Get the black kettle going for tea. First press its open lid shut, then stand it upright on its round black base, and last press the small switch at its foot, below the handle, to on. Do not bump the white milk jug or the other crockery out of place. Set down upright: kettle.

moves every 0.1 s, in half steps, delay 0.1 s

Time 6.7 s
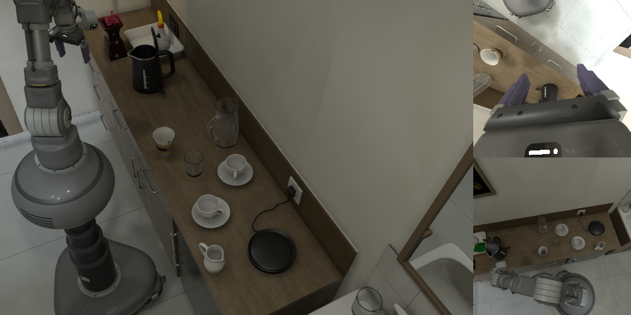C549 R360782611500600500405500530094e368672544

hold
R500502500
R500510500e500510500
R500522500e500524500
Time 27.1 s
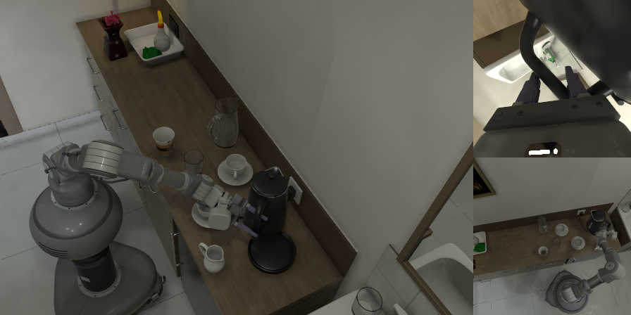C549 R537819450585537462552454572050e422746455

R517610430506532493500e566602474
R510602445506526493500e556592479
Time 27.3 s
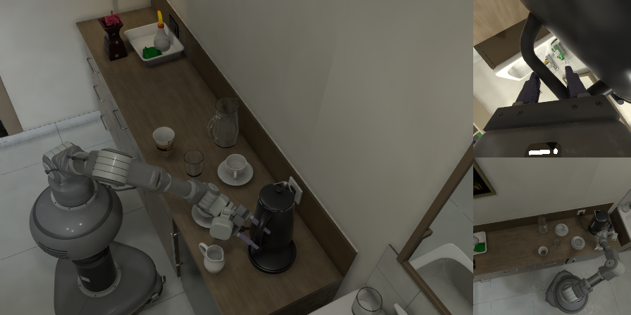C549 R540828441579537452561454565050e427752454

R506584458506520493500e543580481
R503552476e527554487
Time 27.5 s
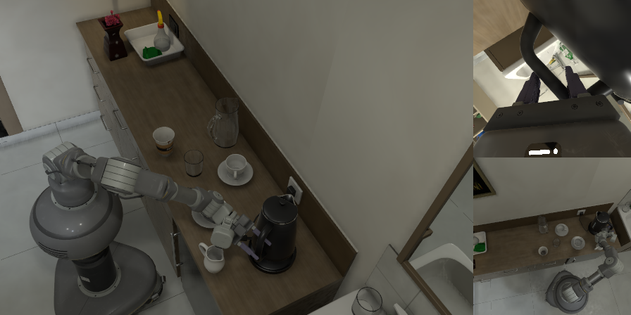C549 R541837437576537446565455560050e432760453

R500524487508508494500e514532489
Re504514493
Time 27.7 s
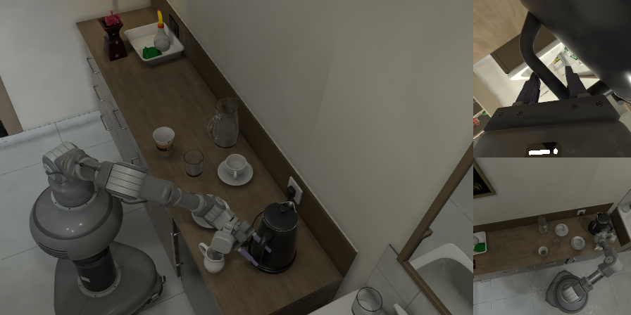C549 R541842435574536443567455558051e435765452

Re500508494
R499492502e498504493
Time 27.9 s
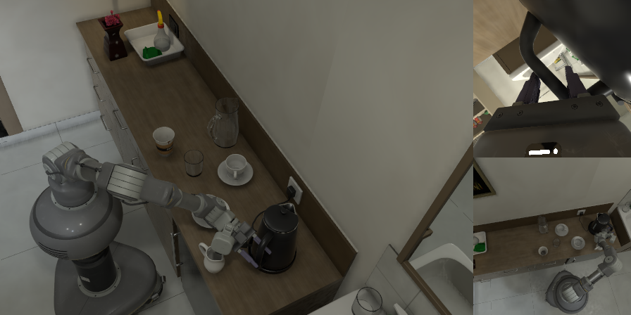C549 R541843434573537442568455557051e436766452

Re498504493
Re498504493
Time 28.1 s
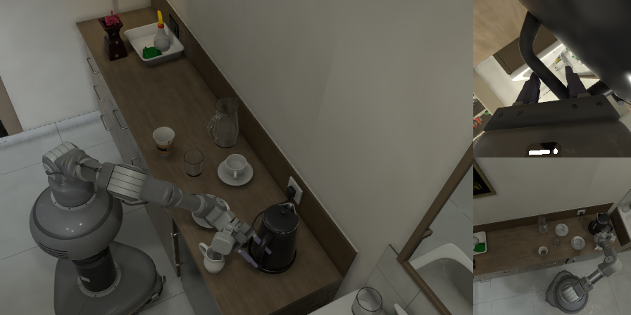C549 R541843434573537442568455557051e436766452

Re498504493
R497492503e498502493
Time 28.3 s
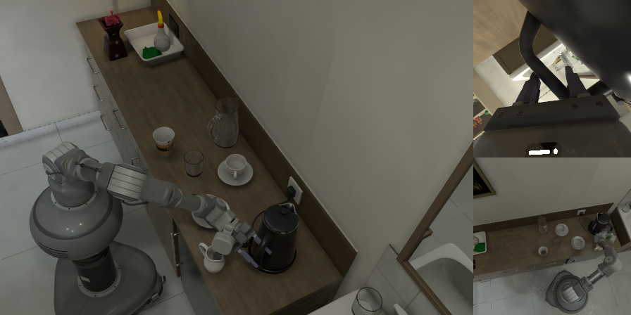C549 R541843434573537442568455557051e436766452

R494498505511500491500e495506488
R492504506515500490500e492508483
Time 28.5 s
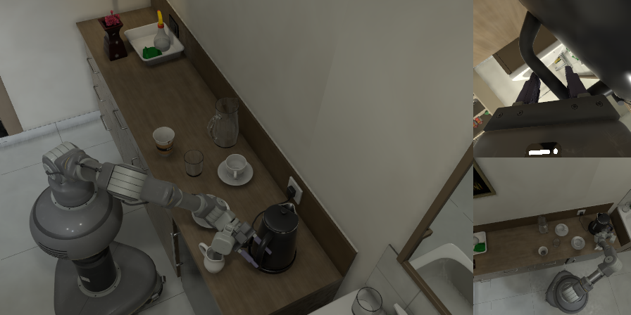C549 R541843434573537442568455557051e436766452

R491510508522500483500e492512479
R490512505524500482500e494514479
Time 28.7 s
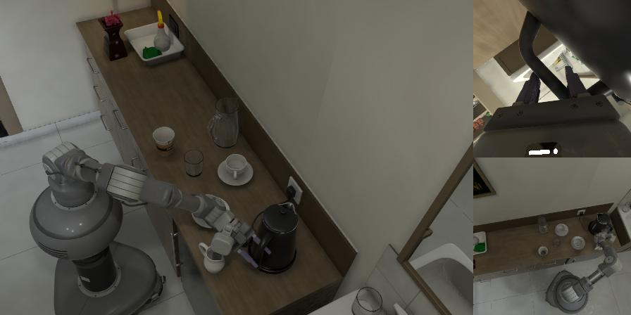C549 R541844435574537443567452556051e436766451

R492516506522500482500e495516482
R493518504517500484500
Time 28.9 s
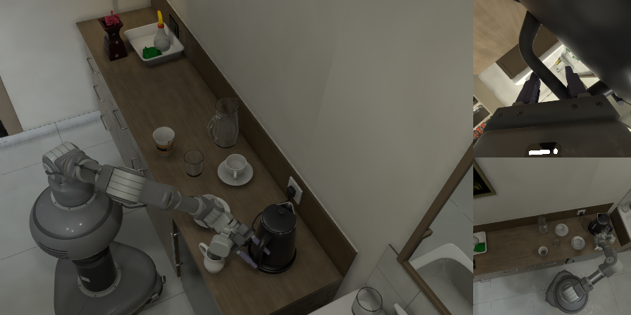C549 R540845435575537445566447554051e435767450

R495520503
R497518503
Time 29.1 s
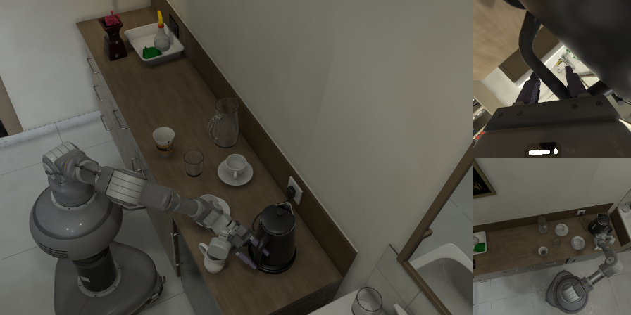C549 R540847435576536446564444552051e435768449

R498512501511500493500
hold
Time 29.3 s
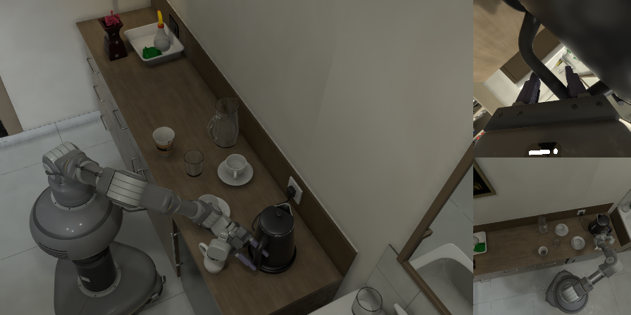C549 R540849435576536446564444552051e436770449

hold
hold
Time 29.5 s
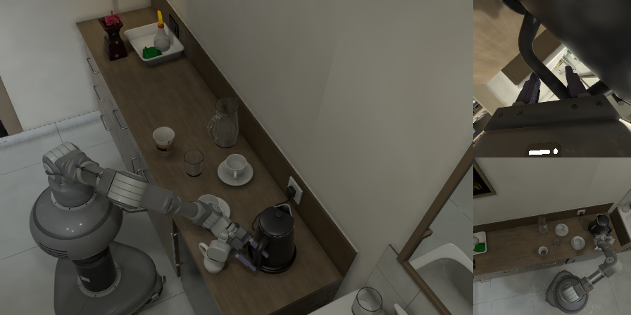C549 R540850435576536446564443552051e436771449

hold
hold
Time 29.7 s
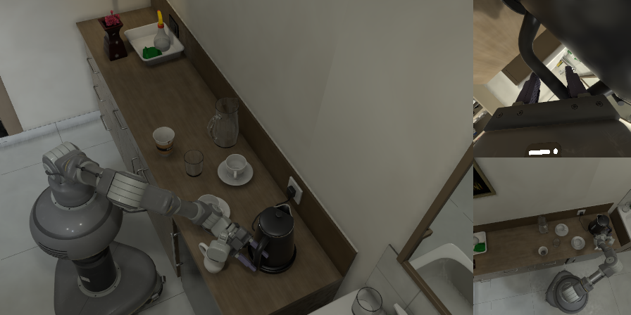C549 R540850435576536446564443552051e436771448

hold
R498492506
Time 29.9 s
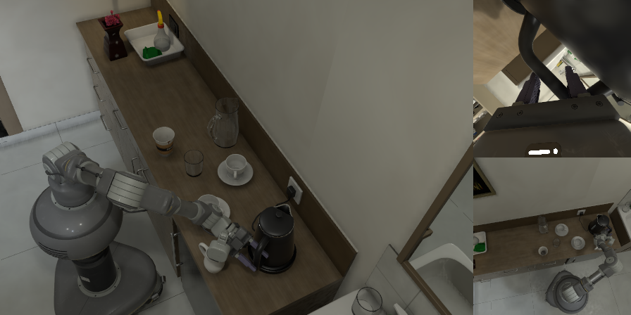C549 R540850435576536446564443552051e436771448

hold
R498492508
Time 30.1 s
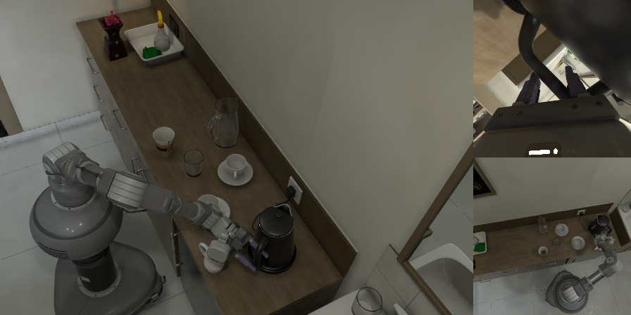C549 R540850435576536446564443552051e436771448

hold
hold
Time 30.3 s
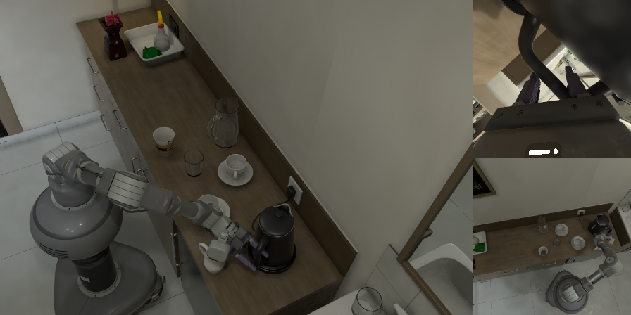C549 R540850436576536446564443552051e436771449

hold
hold
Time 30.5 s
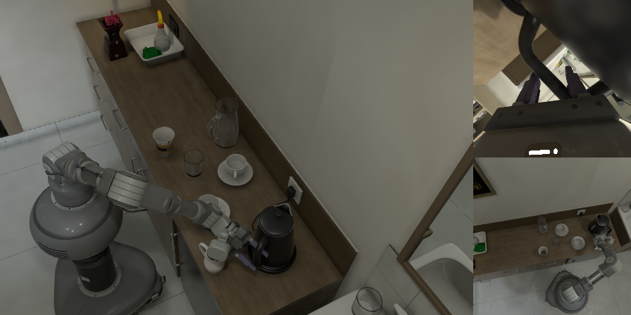C549 R540850436576536446564443552051e436771449

R500492500506500495500
R501492498503500497500
